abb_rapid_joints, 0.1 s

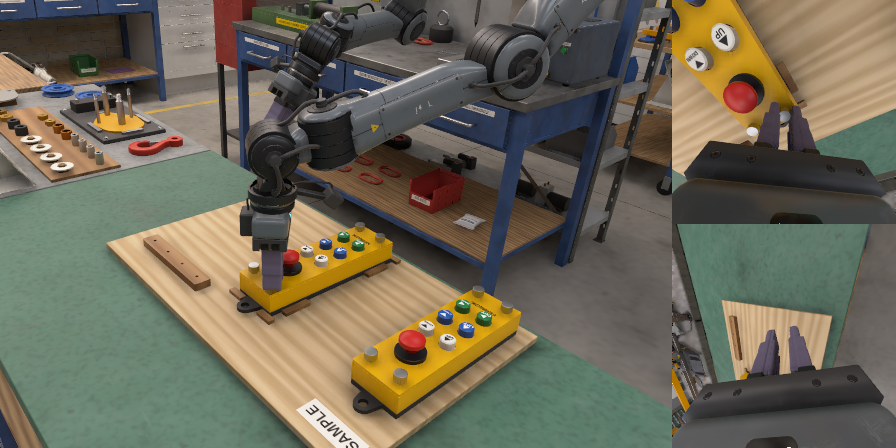R joints -14 29 -13 117 -20 -63 -63, 431 -250 159, 54 0 -84, -78 -38 -49, 18. L joints 37 -5 -10 40 -8 -77 -11, 602 138 74, 0 0 -100, 50 87 0, 16. Torso joints 652. Base. Camera 911 820 565, -46 -75 -47, -87 50 5
T_ROB_R: MoveAbsJ [-14.0,29.2,-13.5,117.1,-20.4,-63.3,-63.5], vmax, fine, tool0;
T_ROB_R: g_MoveTo 18.3;
T_ROB_L: MoveAbsJ [36.6,-5.1,-10.0,40.4,-8.3,-77.2,-10.7], vmax, fine, tool0;
T_ROB_L: g_MoveTo 16.4;
Set_torso [651.9];
Set_base [0.0,0.0,0.0];

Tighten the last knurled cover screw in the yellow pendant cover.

T_ROB_L: MoveAbsJ [38.7,-2.8,-12.4,37.8,-21.7,-75.2,-25.6], vmax, fine, tool0;
T_ROB_L: g_MoveTo 0.3;
Set_base [0.0,-0.1,0.0];
